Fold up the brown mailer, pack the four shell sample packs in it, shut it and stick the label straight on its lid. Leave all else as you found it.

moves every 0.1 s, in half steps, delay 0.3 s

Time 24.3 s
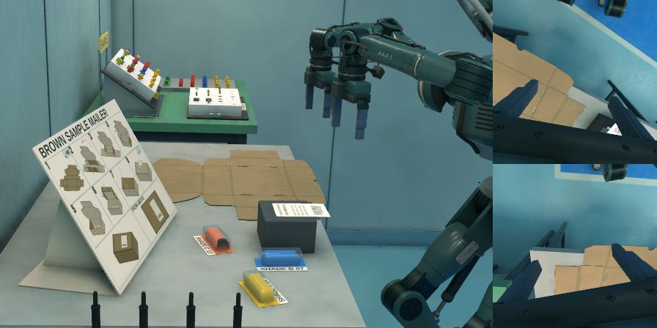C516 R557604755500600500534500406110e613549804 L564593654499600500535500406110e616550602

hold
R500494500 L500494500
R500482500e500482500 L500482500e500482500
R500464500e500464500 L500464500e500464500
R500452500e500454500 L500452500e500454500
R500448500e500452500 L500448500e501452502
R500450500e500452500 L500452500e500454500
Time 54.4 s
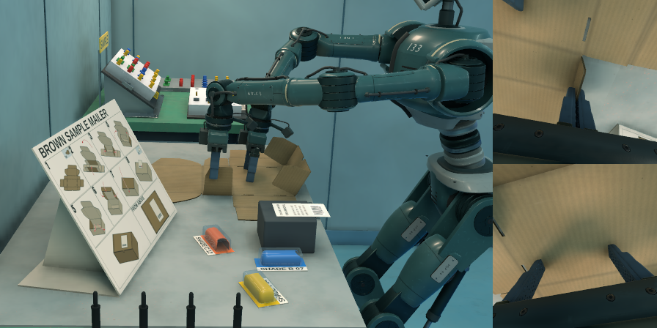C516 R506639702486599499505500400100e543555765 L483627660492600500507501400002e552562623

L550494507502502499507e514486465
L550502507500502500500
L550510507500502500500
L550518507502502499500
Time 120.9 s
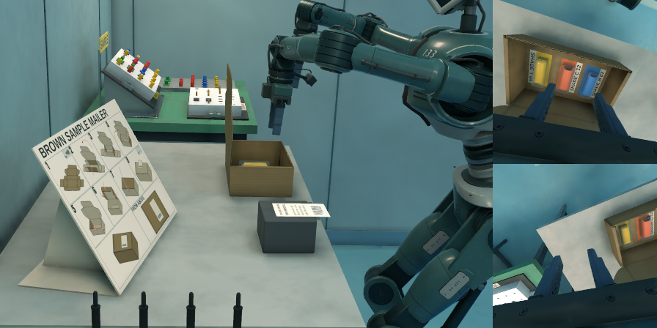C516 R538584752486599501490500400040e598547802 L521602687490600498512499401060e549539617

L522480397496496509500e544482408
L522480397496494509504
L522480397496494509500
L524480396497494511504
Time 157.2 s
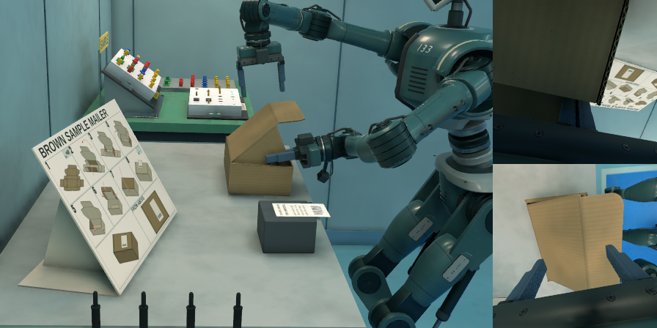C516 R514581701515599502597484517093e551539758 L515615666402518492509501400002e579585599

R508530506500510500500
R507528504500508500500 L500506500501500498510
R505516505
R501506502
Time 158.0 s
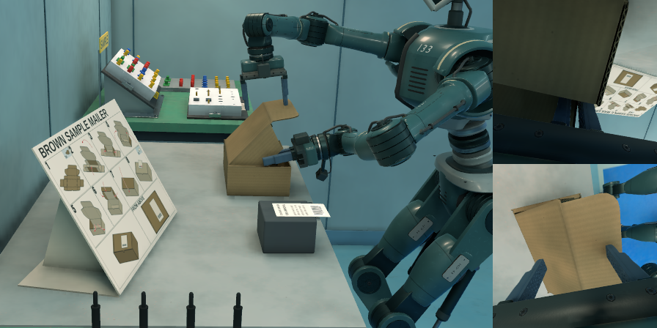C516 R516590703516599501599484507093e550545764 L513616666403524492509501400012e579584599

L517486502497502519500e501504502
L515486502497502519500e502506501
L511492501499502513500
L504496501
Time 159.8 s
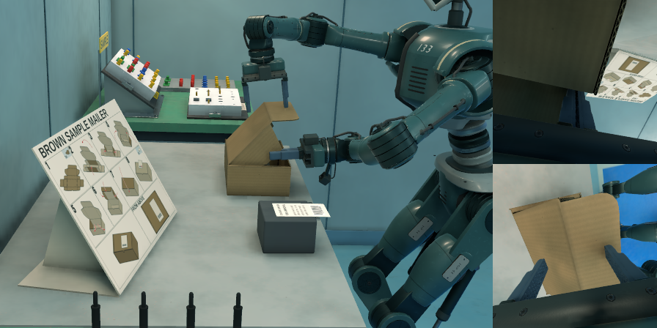C516 R518593704516599501599484506085e550545765 L518613666401509493507500400002e579585599

R492526500499500533491e506496531
R490522501499500533500e505498526
R494520502498498532490e504500522
R492518500499498533500e505494519
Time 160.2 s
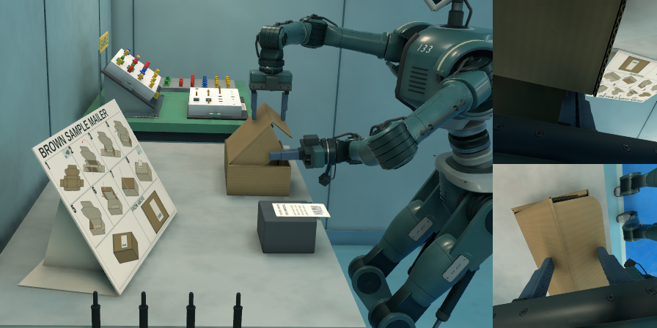C516 R517599704497600500600503505065e550547771 L518613666401508493507500400002e579585599

R492518500499500533490e504498515
R490516501499500533490e503500510
R494516500499498529491
R496514501500498516500
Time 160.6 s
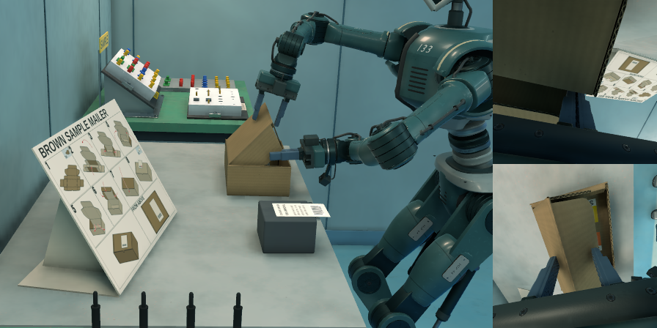C516 R515601703470595498595530505048e551545776 L518613666401508493507500400002e579585599

hold
hold
R502514501501500496500
hold
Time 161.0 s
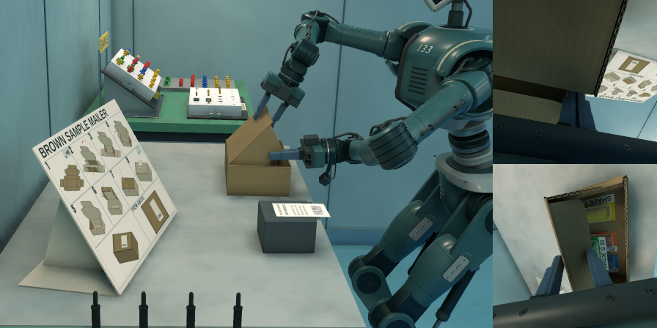C516 R513601703452588497588548505037e552544778 L518613666401508493507500400002e579585599

R502514501501500496503
R500500500500500500500 L500500500500500500500
hold
hold
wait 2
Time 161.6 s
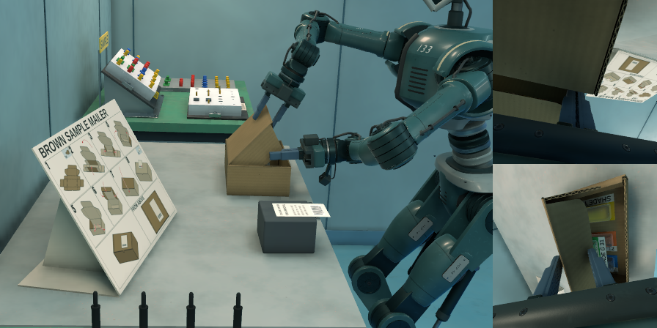C516 R513601703452588497588548505041e552544779 L518613666401508493507500400002e579585599

R500506500501500498497
R500512500
R502512499501500498500
hold
hold
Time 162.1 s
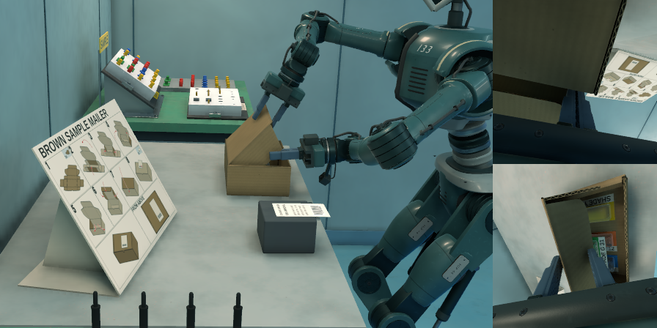C516 R513601703453588497588548505039e552544778 L518613666401509493507499400002e579585599

hold
R500500500500500500500 L500500500500500500500
hold
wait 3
R502506499499500498500
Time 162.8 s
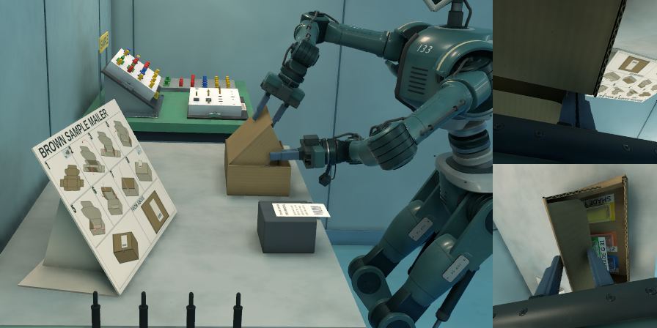C516 R513602703452588498588548505039e552544778 L518613666401508493507499400002e579586599

R502512499
hold
R502512499501498496500
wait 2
R502510499499500498500 L513498501500500500511
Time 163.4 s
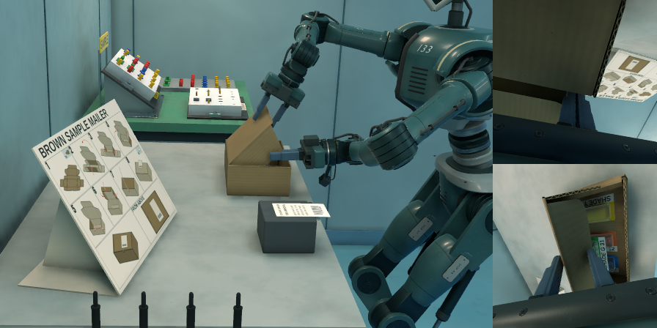C516 R513602703452588497588548504039e552544778 L518613666401507493507499400002e579586599

L528494503501500498510
R500508500 L543496507500504494500
L549500512500508492496e508498490
L530508521498518486500e505486486
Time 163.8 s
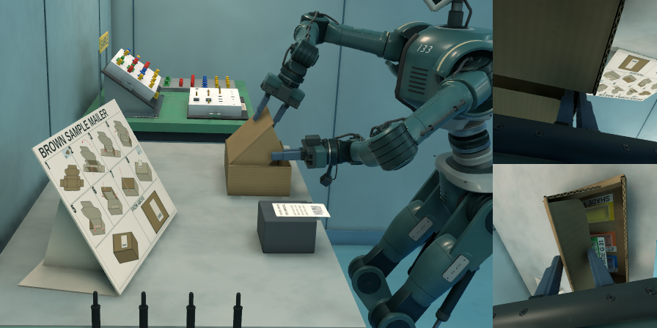C516 R514602703453588497588547505039e552545778 L520613666400507493507499400011e580586599

L509514533498526478494e502474483
L499518535497528474500e500470484
L496520532498526478500e500472485
L497526521500518485500e502488493
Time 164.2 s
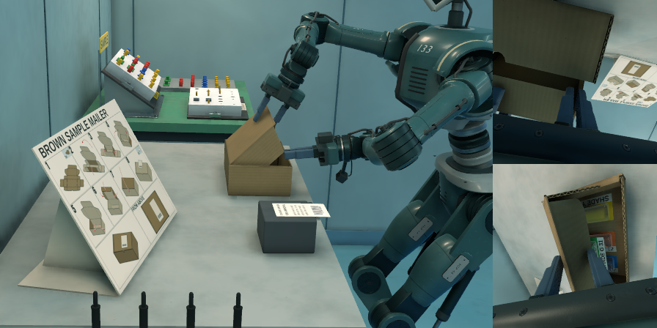C516 R514603703453588497588547505039e552545778 L527614670401516503497498400001e581585597

L500530506e504504499
L500522500
L502514499499500498500
hold
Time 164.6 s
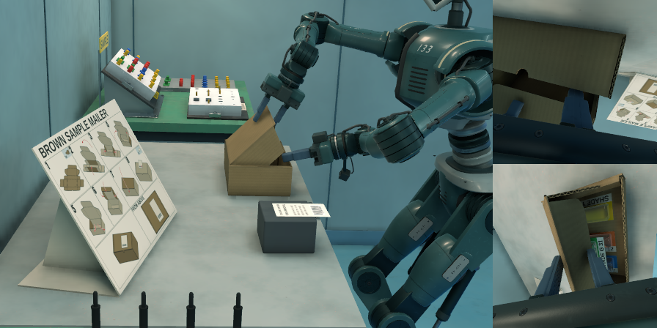C516 R514603703454589497588546505039e552545778 L527618676406530518481499402000e581580594

hold
R506516500499498513500
R513526501498498525500
R517534502499498527500
R517536502498498523507 L502510499
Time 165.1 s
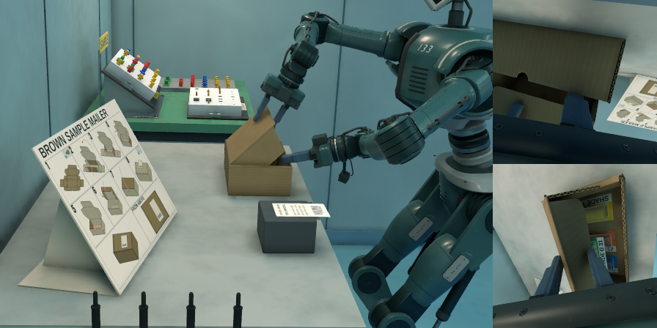C516 R514603703454589497588546505039e552545778 L527619676406528518481499402000e581581594

R517540502499498513500 L510498499
R515538502501500502513 L519482501499498496500
R515526502503500487500 L531472500499496498500
R515512502503500472508 L536472497499496498510
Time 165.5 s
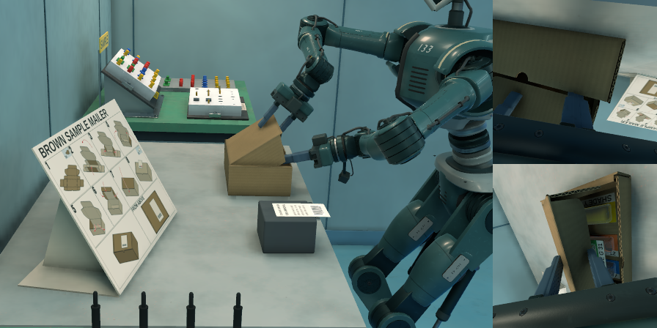C516 R517608703438578496578563505041e552548779 L527619676406529518481499402000e581581594

R515504502503500464500 L531476475499490490508e505484486
R513500501503500464508 L521478453499484482513e510470477
R515502502503500464500 L513480439498480476500e518464468
R517502502503500466509 L509480431497478474509e522460467
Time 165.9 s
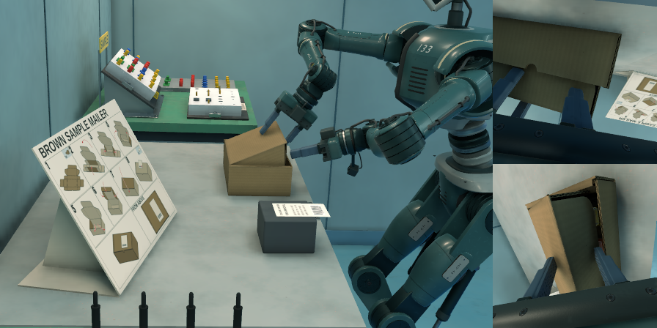C516 R520614704444583496583556506063e551550779 L533614676406531516483499401000e582581594

R517504502503500466500 L507480432497478474500
R515506500503502464504 L506482436497480474500
R515510500503502464500e496506485 L504490460500488484500
R515516500503500466500 L500496485500494494500
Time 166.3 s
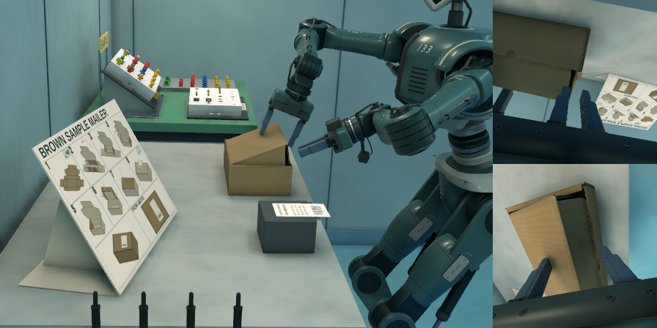C516 R524613704468595498594532507080e551550779 L536609663411546503497500400020e586573587

R511522501502500475500
R507528502500500484500
R504532501
R502534501501500498500
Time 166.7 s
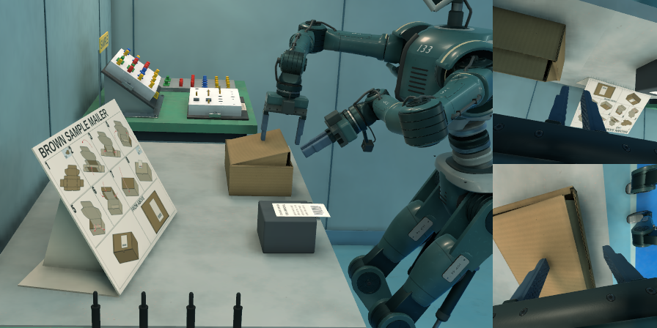C516 R527615704493600499600507507084e551551776 L537607654418557494507499400020e590568583

R502522501
hold
hold
R501486502 L493498488515498502500
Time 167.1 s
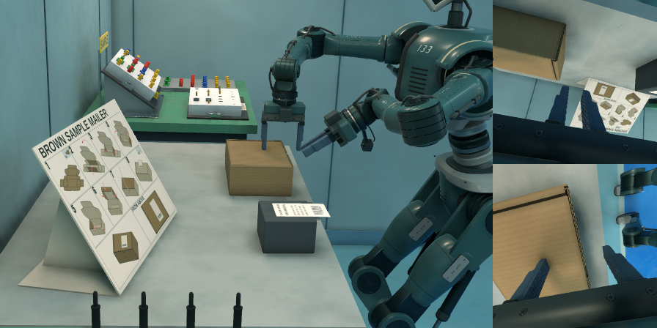C516 R527620704500600499600500507084e550555775 L537607654418557494507499400020e589568583

R501462502 L487494474532498502503
R500444500 L487490468538496502500
R502446499 L490488470538496504500
R498466501 L493492467538496502500
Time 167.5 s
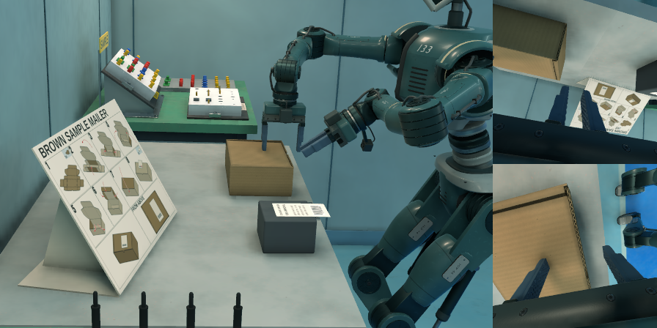C516 R528620704499600500600501507084e550555776 L537607654418557496508503400020e592568582

L500494461538496502500
L507496455538496502500
L512498453538498502503
L518500450538498504500
